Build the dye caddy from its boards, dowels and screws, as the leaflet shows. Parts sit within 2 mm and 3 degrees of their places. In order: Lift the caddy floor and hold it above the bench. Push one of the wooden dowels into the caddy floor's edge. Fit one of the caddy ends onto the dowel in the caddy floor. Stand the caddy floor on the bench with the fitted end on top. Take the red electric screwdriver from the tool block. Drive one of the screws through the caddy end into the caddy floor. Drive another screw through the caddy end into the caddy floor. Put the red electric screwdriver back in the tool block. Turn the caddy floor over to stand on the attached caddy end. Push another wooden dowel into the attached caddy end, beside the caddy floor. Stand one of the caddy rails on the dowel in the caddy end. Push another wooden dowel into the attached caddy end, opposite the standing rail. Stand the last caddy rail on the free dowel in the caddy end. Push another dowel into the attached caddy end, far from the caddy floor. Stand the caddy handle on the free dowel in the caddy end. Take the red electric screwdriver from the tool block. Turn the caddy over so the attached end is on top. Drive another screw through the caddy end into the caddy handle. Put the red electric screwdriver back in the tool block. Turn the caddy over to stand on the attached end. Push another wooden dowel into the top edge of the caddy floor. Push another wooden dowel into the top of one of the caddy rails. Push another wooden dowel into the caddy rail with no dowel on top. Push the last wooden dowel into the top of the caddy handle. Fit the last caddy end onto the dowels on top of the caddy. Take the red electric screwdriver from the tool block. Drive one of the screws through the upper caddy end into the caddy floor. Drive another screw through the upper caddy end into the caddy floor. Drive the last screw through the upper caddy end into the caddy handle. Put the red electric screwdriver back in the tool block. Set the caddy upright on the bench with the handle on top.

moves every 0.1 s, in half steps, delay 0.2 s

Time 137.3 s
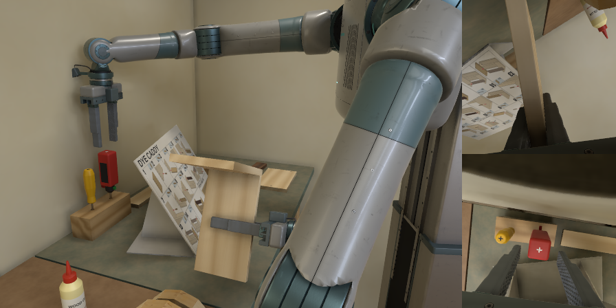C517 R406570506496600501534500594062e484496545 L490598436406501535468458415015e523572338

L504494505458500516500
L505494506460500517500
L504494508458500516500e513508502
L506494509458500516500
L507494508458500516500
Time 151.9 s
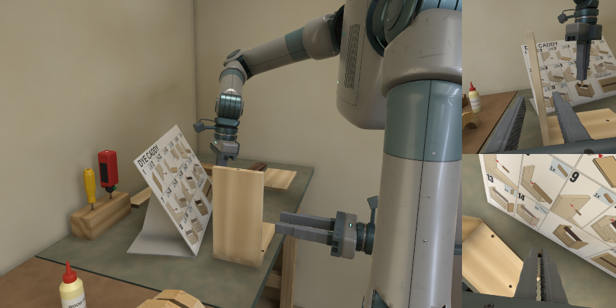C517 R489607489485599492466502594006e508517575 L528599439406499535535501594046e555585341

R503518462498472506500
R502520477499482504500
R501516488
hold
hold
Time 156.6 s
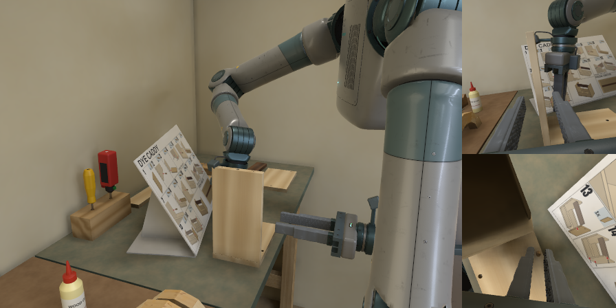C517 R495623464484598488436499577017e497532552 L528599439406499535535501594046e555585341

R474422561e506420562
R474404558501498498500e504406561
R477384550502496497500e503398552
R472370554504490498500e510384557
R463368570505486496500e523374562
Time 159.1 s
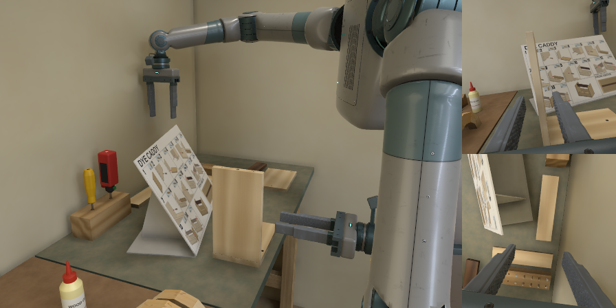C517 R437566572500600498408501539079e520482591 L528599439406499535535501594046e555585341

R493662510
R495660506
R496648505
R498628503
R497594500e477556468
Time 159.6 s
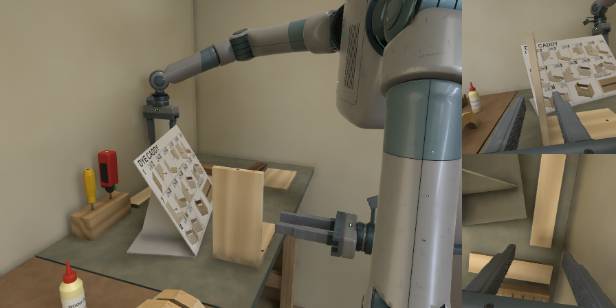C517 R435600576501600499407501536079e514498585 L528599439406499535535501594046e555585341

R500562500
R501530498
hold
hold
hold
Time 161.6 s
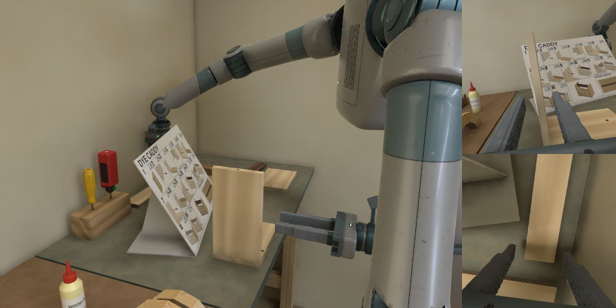C517 R435623576500600500407500536079e509513578 L528599439406499535535501594046e555585341

R503532500
R503526500
hold
R502506497500498500500
hold
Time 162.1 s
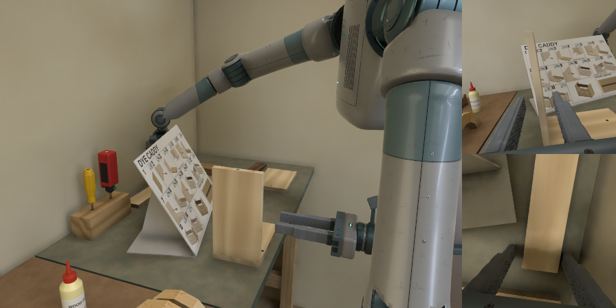C517 R435632576500600500407500536079e508520574 L528599439406499535535501594046e555585341

hold
hold
R501496498502500501460
R501496498502500501460
R501496498500500500460
R501496498500500500490
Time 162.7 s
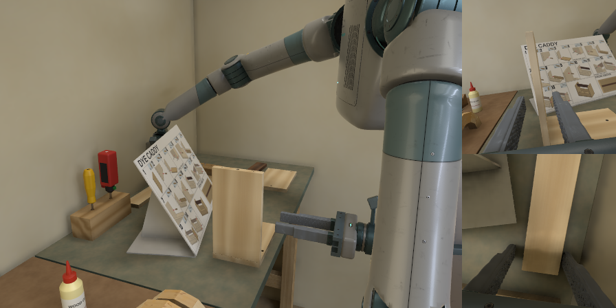C517 R435633576500600500406500535077e508521573 L528599439406499535535501594046e555585341

R501496498500500500490
R502496497500500500490
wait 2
R501488498
R501476498
R501458498e500470513
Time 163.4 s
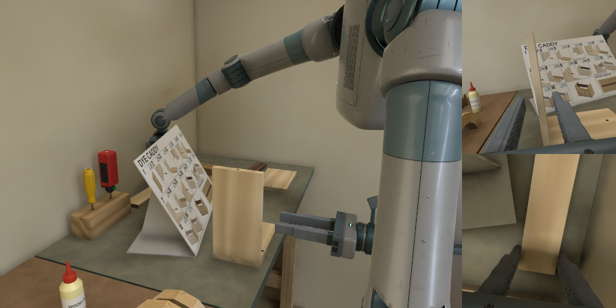C517 R435633576500600500406500535059e508521573 L528599439406499535535501594046e555585341

R501440498
R502414497
R502390497
R502374497e521426538
R504368498e519424534
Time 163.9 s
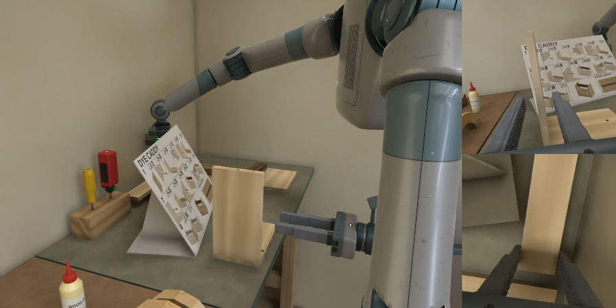C517 R435622576500600500406500535059e509514577 L528599439406499535535501594046e555585341

R504366498e514426528
R502366497
R502366497
R502366497
R502366497e513440512 Le497498500
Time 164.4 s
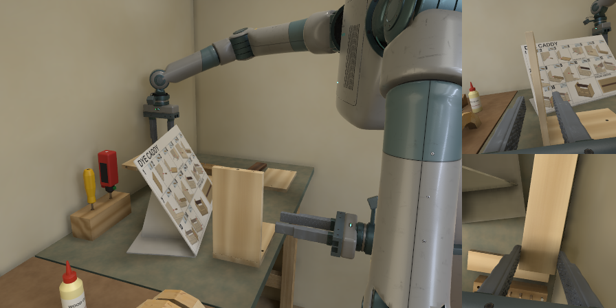C517 R435593576500600500406500535059e514497585 L528599439406499535535501594046e555585341

R502368497e511440508
R502374497e505444504
R502388497e504450501
R501412498e501464498
R501440498
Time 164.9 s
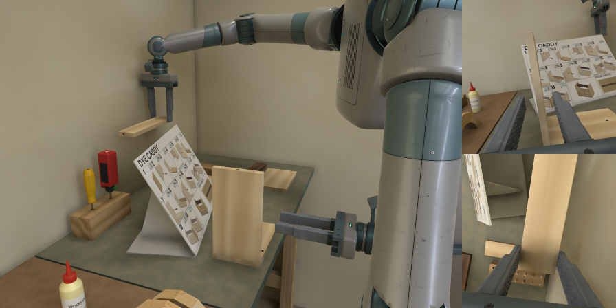C517 R435565576500600500406500535059e518484589 L528599439406499535535501594046e555585341

R501468498
hold
R502494497
hold
hold
hold
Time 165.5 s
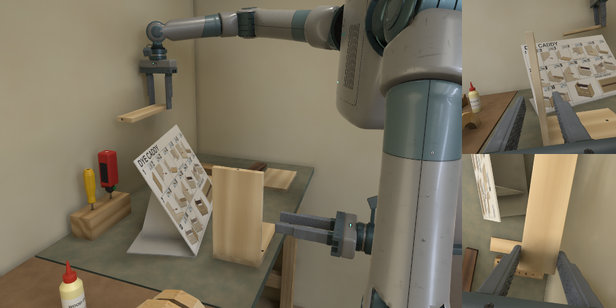C517 R435555576500600500406500535059e518479589 L528599439406499535535501594046e555585341

B499500500
B491496500
B478489501
B465482502
B460479502
B463481501
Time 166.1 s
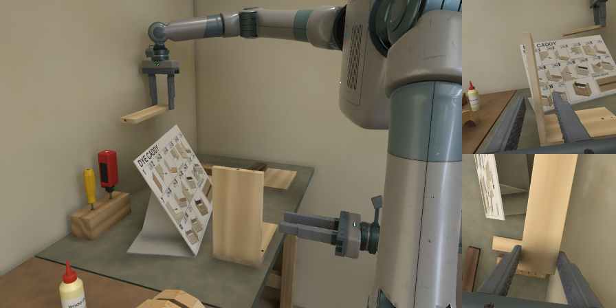C517 R439556577501600501406501535059e522478591 L533600440406499535535500594046e559585342

B476488500
hold
hold
hold
hold
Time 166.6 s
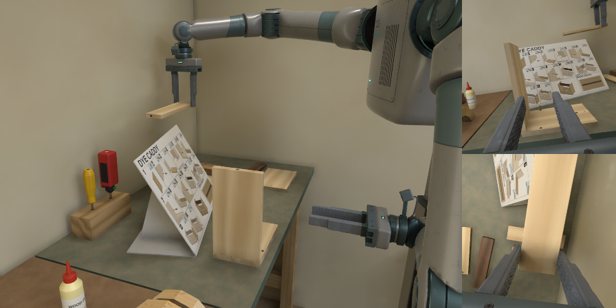C517 R455555584499600500406500535059e537479597 L549599447406498534534501594046e575585349

hold
R516492505498502503500
R507494500
hold
hold
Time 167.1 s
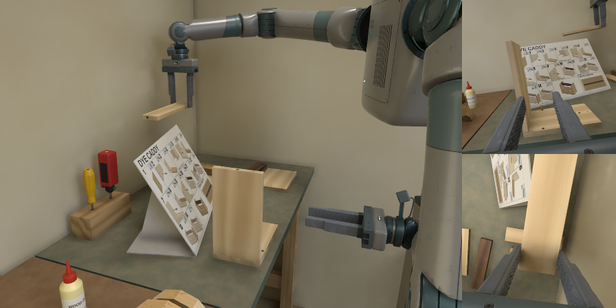C517 R454555583500600500406500535059e537478597 L548599447406498535535501594046e575585348

hold
hold
hold
R508490496497498500500
R513486492494492498500 L501496498
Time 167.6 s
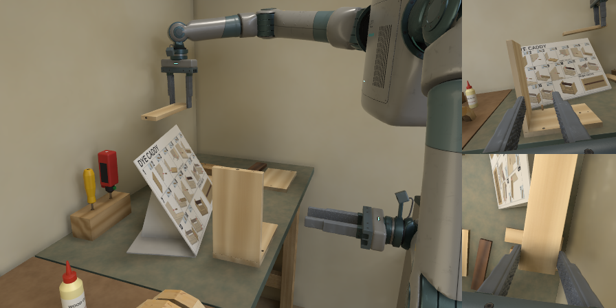C517 R453556583500600500407500536059e537479596 L547599446406499534534501594046e575585348

R528492483488484496500 L494486501
R546508475482474494500 L487470510497502500500
R576540465473466492500 L468448533492506501500
R601568455466458492500 L447432558486510502500e444498521
R621584448462456494500 L423426582481516506500e418496536
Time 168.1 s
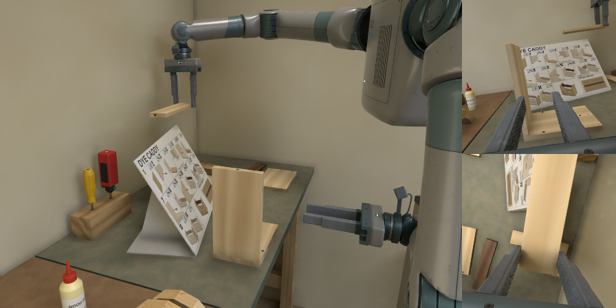C517 R458556580503600493403505525059e539479598 L546596448406499535535502594046e574585348

R629590444461454496500 L412426601475522506500e398492549
R630590443460456497500 L409430615470526510500e387484558
R629590441458456499500 L415434621467530510500e376474565
R625592443457456500500 L424436628465534514500e369464572
R616598449458458503500 L433438632461538516500e359450575
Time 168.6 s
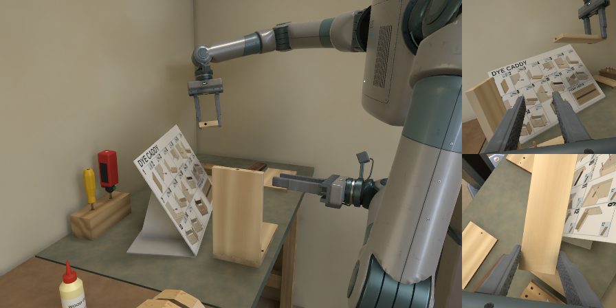C517 R484575570514594469401511489059e554490608 L528581468412502547547520586046e557584357

R590596460462466504500 L449438629457542520500e359436575
R562588471469474504500 L465442621456544522500e360422573
R533568482482484504500 L483446607455544524500e368410569
R517548490492492501500 L497450595454544525500e373398570
R508524493497498500500 L510450580452542527500
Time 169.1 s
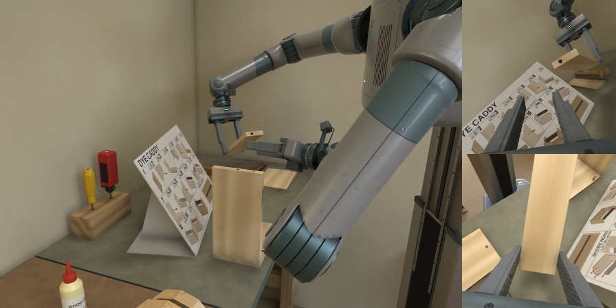C517 R504596561523583449408501461059e564501611 L515568497429509569563550559046e528573373

R505508496 L520454567451542528500
L528456553451540528500
L533464540450540530500
L535474526450538530500
L535484514449538532500
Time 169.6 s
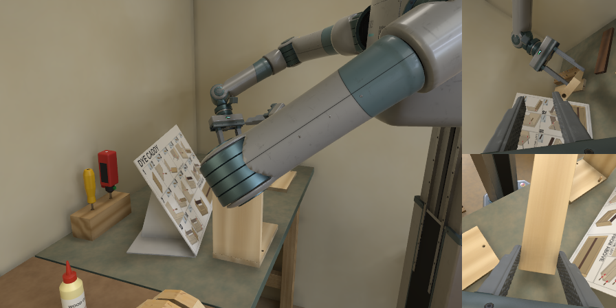C517 R505601560523582447409500459059e563504610 L518558513449525583561578515046e503549389

L534496501449536532500
L533504490449534532500
L528516479451530528500e466344559
L522522474456524525500e478340569
L515526476468518519500e490368560
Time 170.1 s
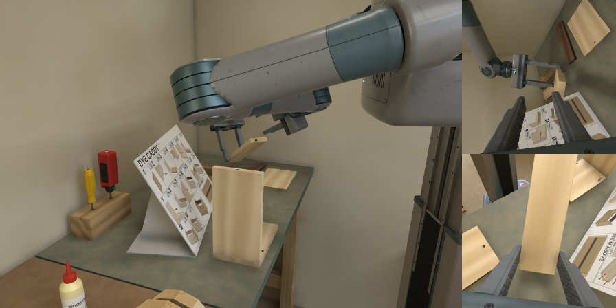C517 R505601560523582447409500459059e563504610 L525557515464546581538587468046e489518402

L510524483479512512500e499410544
L506516489e500454520
L503506492494502501500e501480508
Le500492503
hold
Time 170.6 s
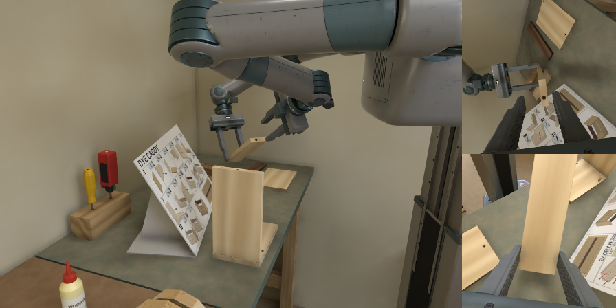C517 R505601560523582447409500459059e563504610 L527561512466557575524582448046e486494414

L501498498
L500500500
L497510508502500501500e502490511
L491522518503500502500e504484525
L481540538505502504500e511476546
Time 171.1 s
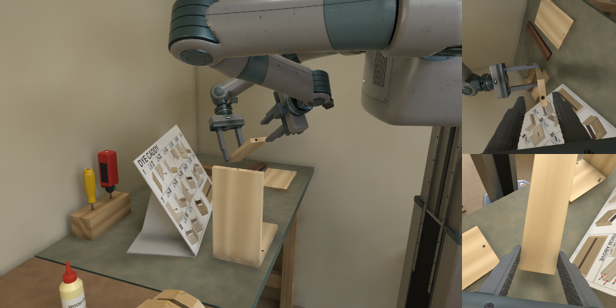C517 R505601560523582447409500459059e563504610 L527562512467558575524582448046e487493414

L471554556506502502500e514498548
L466560569e512516541
L464560575
L467556578
L468554576
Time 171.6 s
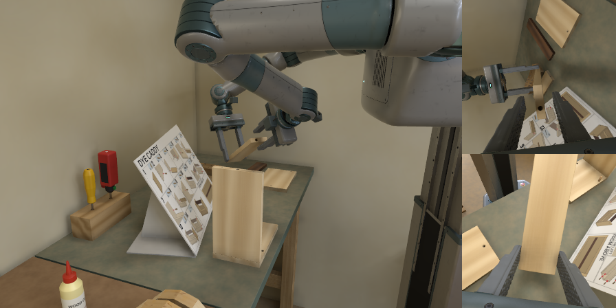C517 R505601560523582447409500459059e563504610 L521572523466555577522584450046e489492422

L472546567
L476538555
L483528542
L487522530502500501500
L492516524
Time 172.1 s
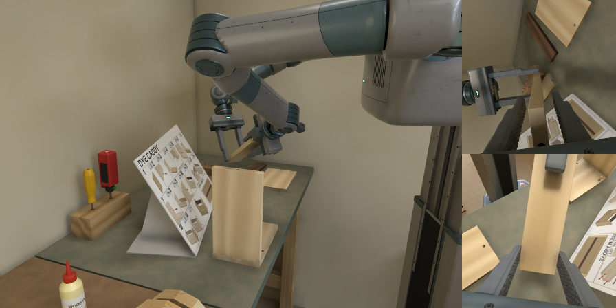C517 R505601560523582447409500459059e563504610 L514583538467555577522584450046e492499431

L491512518
L496508512
hold
hold
hold
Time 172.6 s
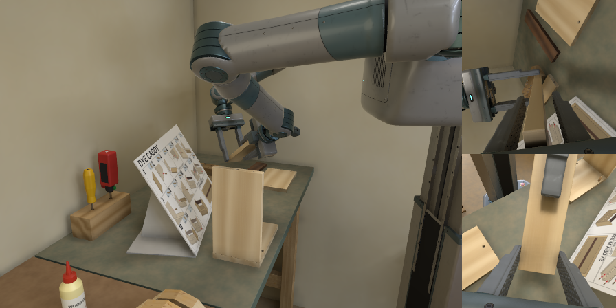C517 R505601560523582447409500459059e563504610 L512587543466554577522584451046e494502434

L502496497500500500460
L502498497500500500460
L501498498500500500466
L501498498
hold
hold
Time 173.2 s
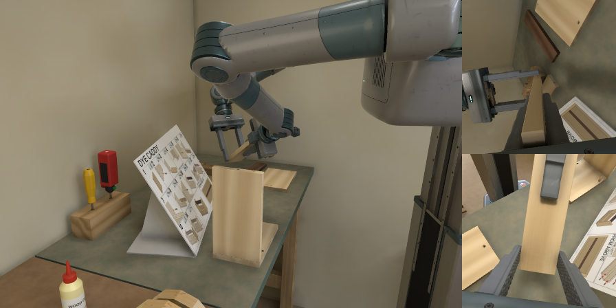C517 R505601560524582448409500459059e563504610 L512587543466554577522584450015e494502435

hold
hold
R502498497500500500523
hold
hold
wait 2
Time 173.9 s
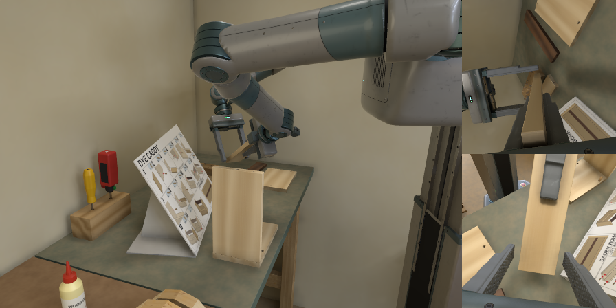C517 R505601560524582448409500459082e562504610 L512587544466554577522584450015e494502435

hold
R502492501
R498486506
R496476512
R494470515
R490456523
R486442532
R486438535
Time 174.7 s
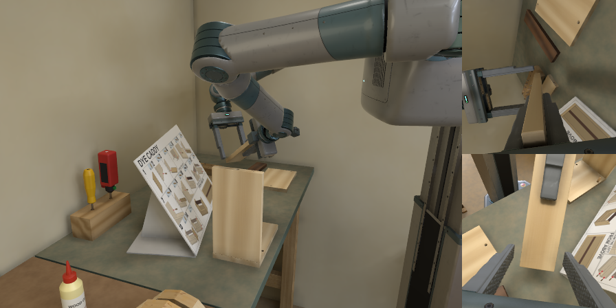C517 R504598562524582448409500459082e563503610 L512587544466554577522584450015e494502435

R487448530e494482501
R493464520e496486499 L501492496501498498500
Re494492498 L500484493502496494500
L498478489501490486500
L498480486504484475500e489502474
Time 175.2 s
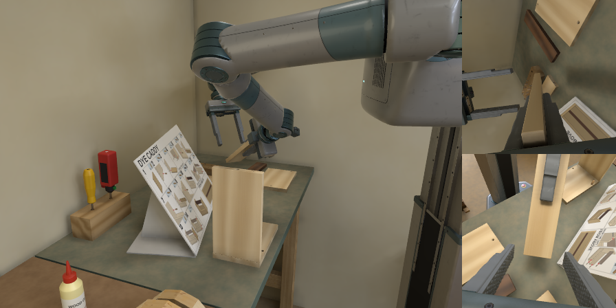C517 R501587569524582448409500459082e564499611 L512587543466554577523584450015e494502435

L496484479505474464500
L492486474507466450500
L490486467506458445500
L488488463507454440500
L488492459506452442500
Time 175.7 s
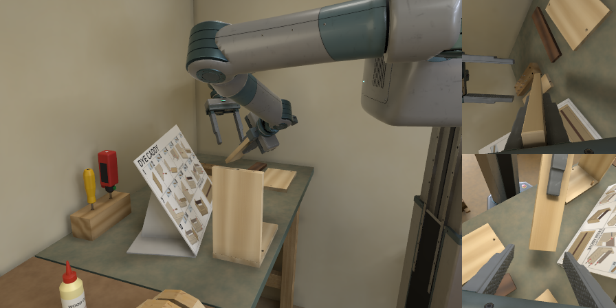C517 R501586569524582448409500459082e564499611 L511584540467560573547578457015e492502429

L485492456508452443500e489528444
L485494454506450445500e492532447
L483494450505448446500e494532445
L482496447504446448500e496530449
L480494447503444450500e496526452
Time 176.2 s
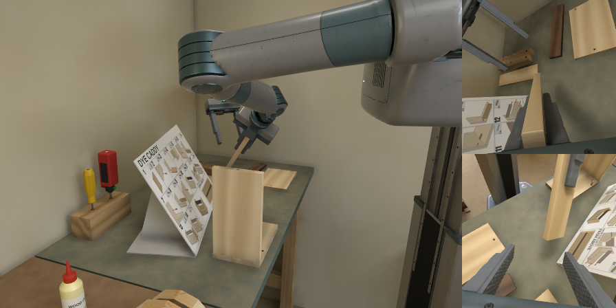C517 R501586569524582447409500459082e564498611 L507582532471570565586549486015e489507417

L480496447503444450500e499528454
L481496446502442451500e501530456
L480498443500440453500
L480498443501440456500
L479498442500438457500
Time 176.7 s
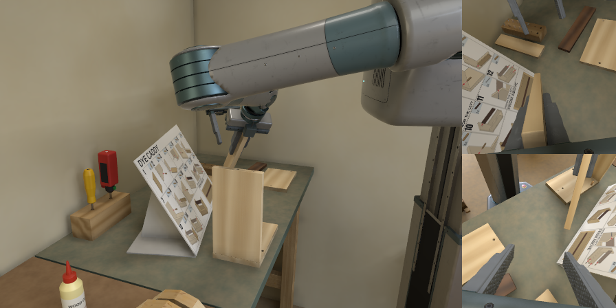C517 R501586569524582448409500459082e564498611 L503582521476580555596511526015e488513406

L479498442498438459500
L479498442498436459500
L479500442497434460500
L479500442498434463500
L477498440495434466500
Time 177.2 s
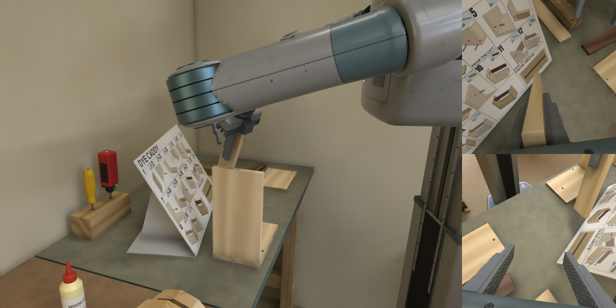C517 R501586569524582448409500459082e564498611 L498582508481588544572482567015e489519397

L479498442494432468500
L479498442494432468500
L480498443493430470500
L482498444493430472500
L482498447492430474500
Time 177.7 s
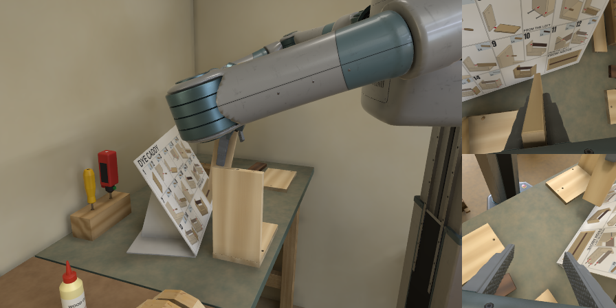C517 R501586569524582448409500459082e564498611 L493582496486594532522472593015e490523390

L482498447491428476500
L481496448490428477500
L484496451488428479500
L485500454489428482500
L488506456488428483500
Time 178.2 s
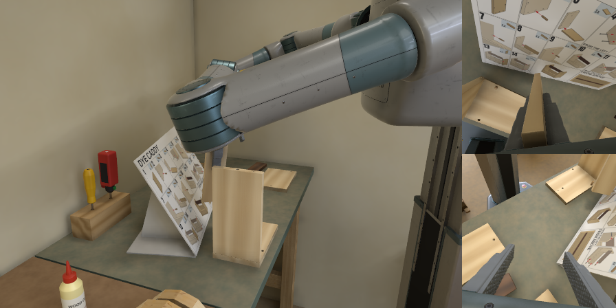C517 R501586569524582448409500459082e564498611 L488582484491598520465478591015e491525387

L488512459486428485500
L490516463485430486500
L493518470487438490500
L495518476489450494500
L498520483492464497500
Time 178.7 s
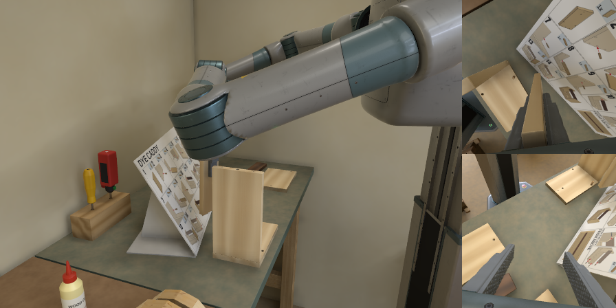C517 R501586569524582448409500459082e564498611 L485584475497600507420494560015e492528386

L500522487494476498500
L500520490497486498500
hold
hold
hold
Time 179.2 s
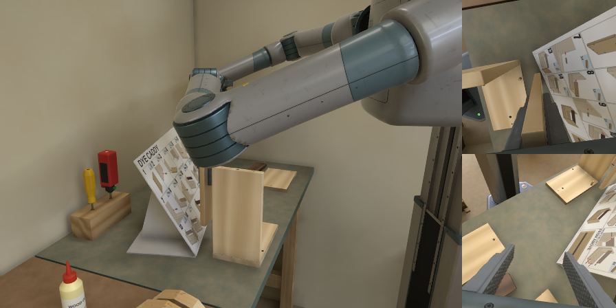C517 R501586569524582448409500459082e564498611 L484589472500600500407500536015e493531388

hold
L511498488
L521500476
L533502460500498500500
L542504451
L546508452
